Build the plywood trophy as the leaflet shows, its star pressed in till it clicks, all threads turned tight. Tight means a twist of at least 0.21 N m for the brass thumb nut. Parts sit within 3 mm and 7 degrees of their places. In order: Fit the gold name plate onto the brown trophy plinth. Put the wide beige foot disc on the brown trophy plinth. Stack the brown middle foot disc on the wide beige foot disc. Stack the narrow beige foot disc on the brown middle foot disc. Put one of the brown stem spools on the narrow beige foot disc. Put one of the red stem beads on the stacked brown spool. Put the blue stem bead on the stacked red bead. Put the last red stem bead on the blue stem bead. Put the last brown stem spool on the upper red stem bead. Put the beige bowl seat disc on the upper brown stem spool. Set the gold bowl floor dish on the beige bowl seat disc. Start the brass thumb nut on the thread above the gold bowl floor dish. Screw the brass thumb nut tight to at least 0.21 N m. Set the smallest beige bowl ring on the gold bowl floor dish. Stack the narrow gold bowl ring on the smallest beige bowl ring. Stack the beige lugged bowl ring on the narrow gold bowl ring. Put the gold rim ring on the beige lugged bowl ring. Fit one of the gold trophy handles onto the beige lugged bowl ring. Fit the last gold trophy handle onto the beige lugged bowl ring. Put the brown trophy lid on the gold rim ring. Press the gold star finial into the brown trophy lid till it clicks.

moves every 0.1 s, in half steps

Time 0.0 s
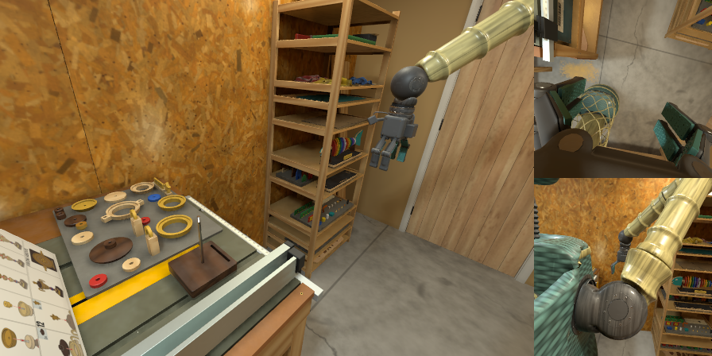C525 R593569426500600500574500567112e692444416

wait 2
R500498500
Re505506497
Re507512495
Re509514496
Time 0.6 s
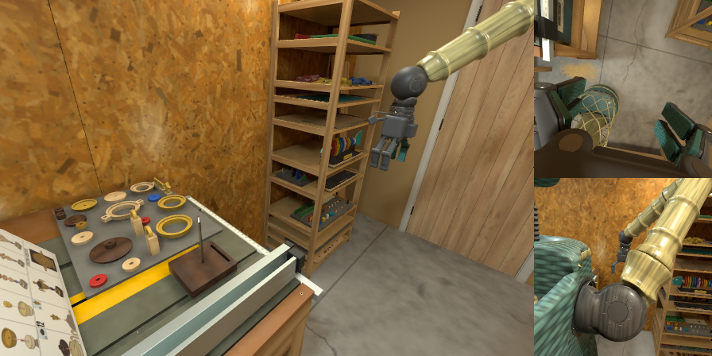C525 R593569426500600500574500567112e693446416

Re510516494
Re512518492
Re512522492
R500498498e514524493
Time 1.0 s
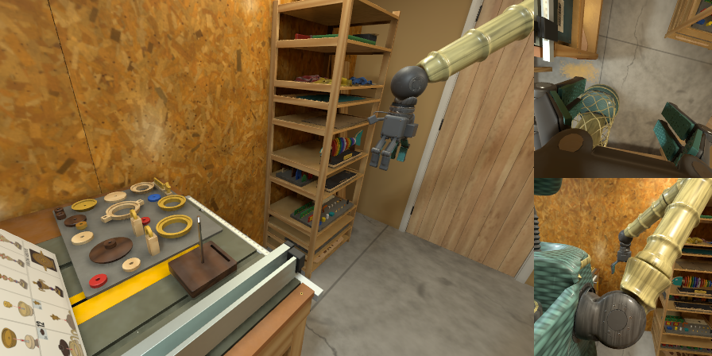C525 R593569426500600500575500567112e696450415

Re514528491
Re514530491
Re514532491
Re514532491
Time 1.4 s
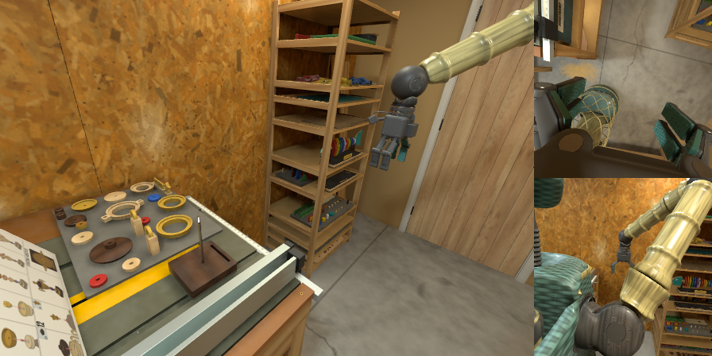C525 R593569426500600500574500567112e699456413

Re515532489
Re513532488
Re512534490
Re512534490
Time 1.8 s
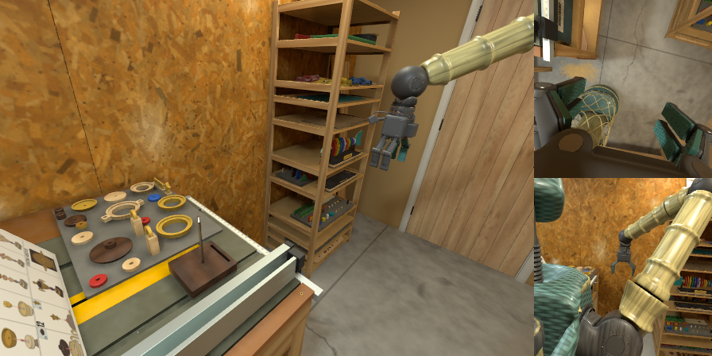C525 R593569426500600500575500567112e702463410

Re511534488
Re511534488
Re510534490
Re510534490
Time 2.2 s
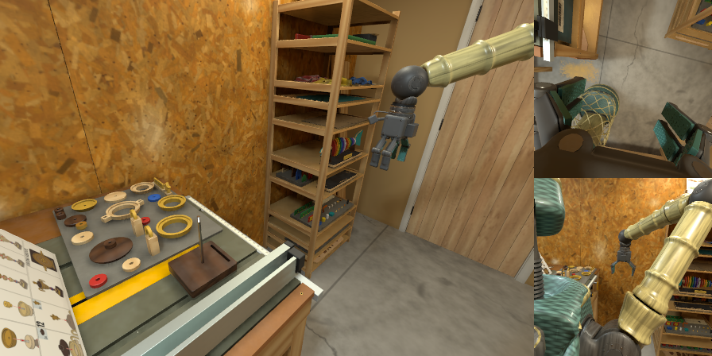C525 R593568426500600500574500567112e705470408

Re508534490
Re508534490
Re508534492
Re506534491
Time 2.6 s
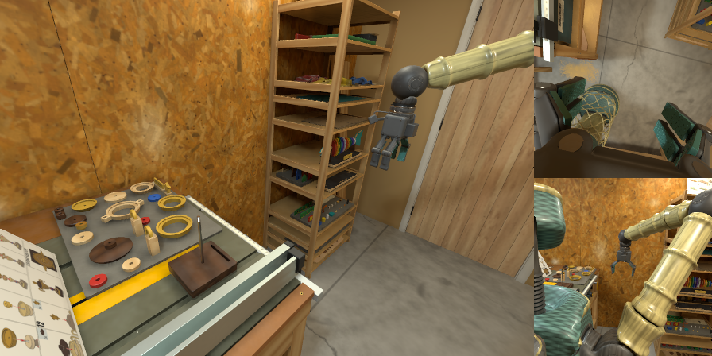C525 R593568426500600500575500567112e707478406

Re506534491
R500500498e506534491
Re506534491
Re504530493
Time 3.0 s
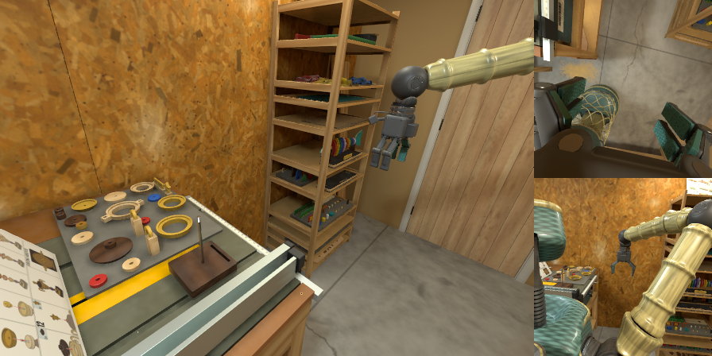C525 R593569426500600500575500567112e708485404

R498502500e501522494
Re501516496
hold
Re500510498
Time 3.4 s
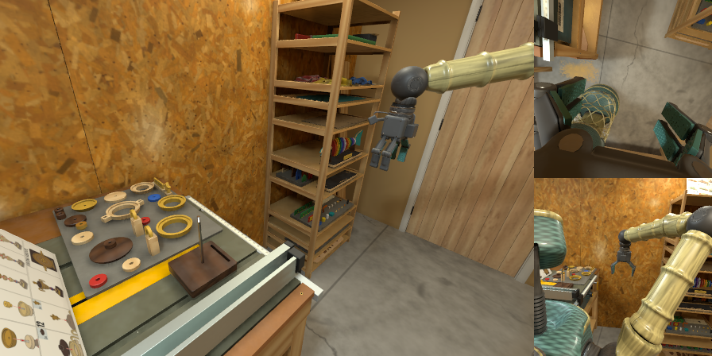C525 R593569426500600500575500567112e709489403

hold
hold
hold
hold
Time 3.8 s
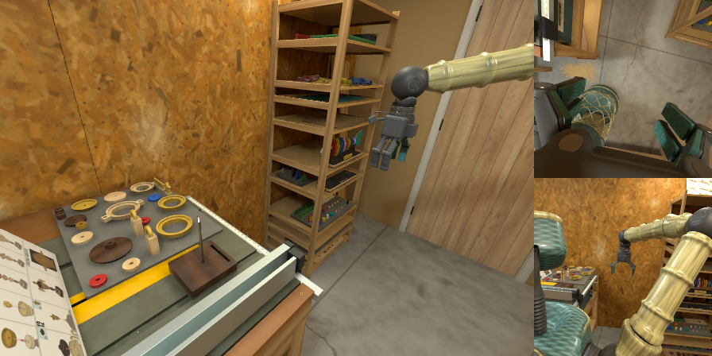C525 R593569426500600500575500567112e709490403

hold
hold
R497502497
R489502494e488496491
R482504490e477490485
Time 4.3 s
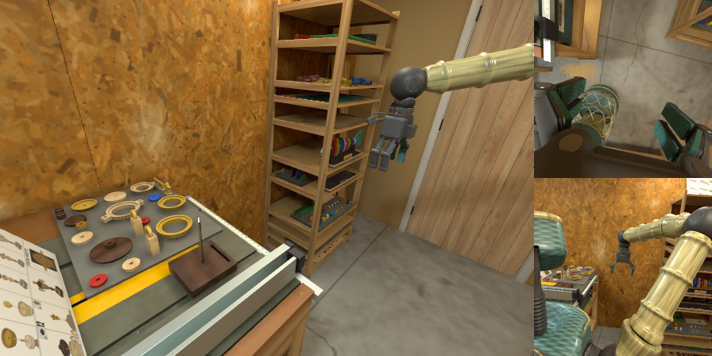C525 R591569425500600500575500567112e708490402

R474506486498500500500e467486481
R469508481e458482476
R464512480498498498500e453480471
R458514476e444478465
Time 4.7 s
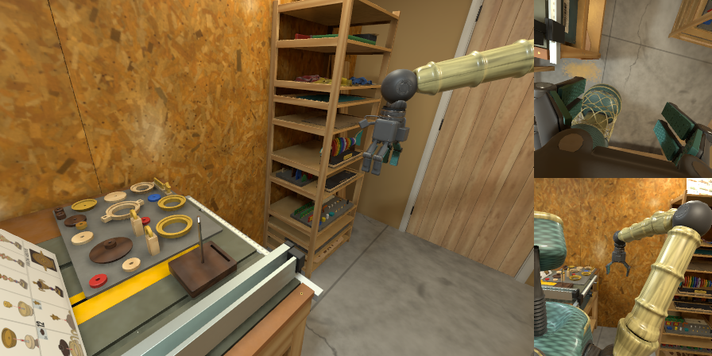C525 R584571421502600498574500567112e699486397

R452516475e441478462
R451516473e438480458
R448518474e434482455
R448520474e433484452
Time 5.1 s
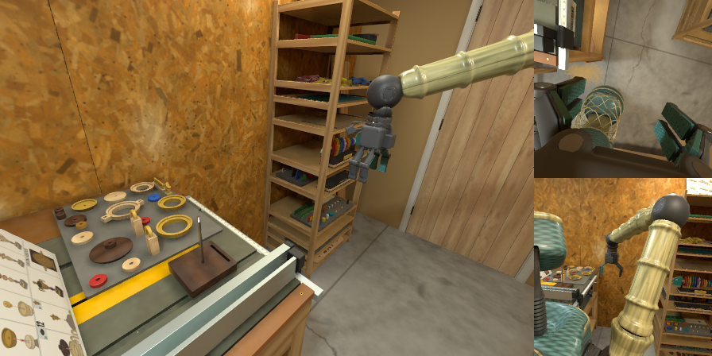C525 R573575415502600498574500567112e685482388

R448522474e433486452
R450522475500502502500e435490453
R452520477e439492454
R455520480502500502500e444496457
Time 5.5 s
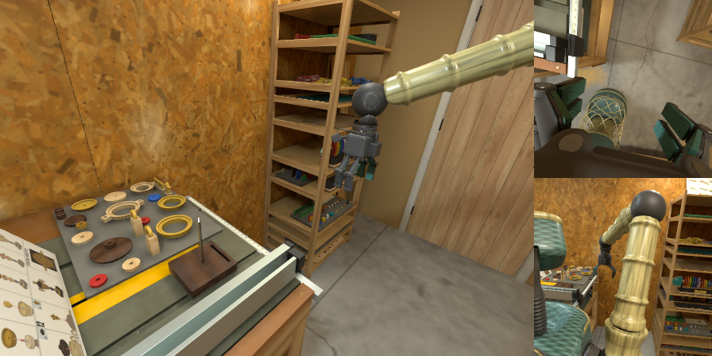C525 R562580410501600498574500567112e670479377

R461518483e451498461
R467516484502500502500e458498466
R472514488e465498472
R480512489502500500500e474500478
